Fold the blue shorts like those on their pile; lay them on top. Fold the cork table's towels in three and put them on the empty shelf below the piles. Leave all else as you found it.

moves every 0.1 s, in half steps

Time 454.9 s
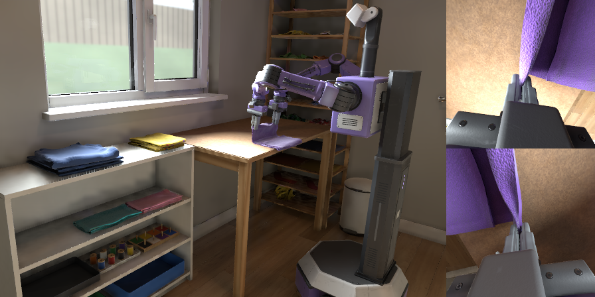C515 R587600767491599507422488562006e668511771 L553600724491599507578512438006e559525639

R544480460513500515500 L544480460512500516500
R541482461512500516500 L543482462513500515500e496478450
R528488475 L528488475
L514496489503500503500
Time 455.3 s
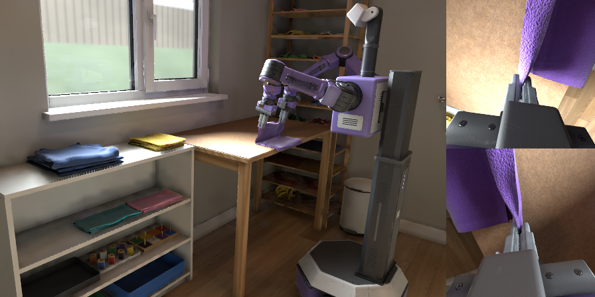C515 R594596760481597515424476560006e676501769 L560596718481597515576524439006e558520629

hold
R497502501500500500500 L499502502
hold
hold
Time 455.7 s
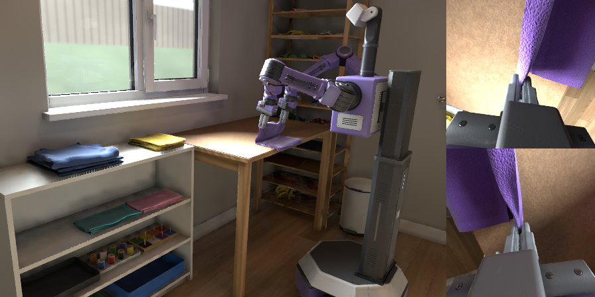C515 R594596760482597515424477561006e676501769 L561596718481597515576524439006e558520629

hold
hold
hold
hold
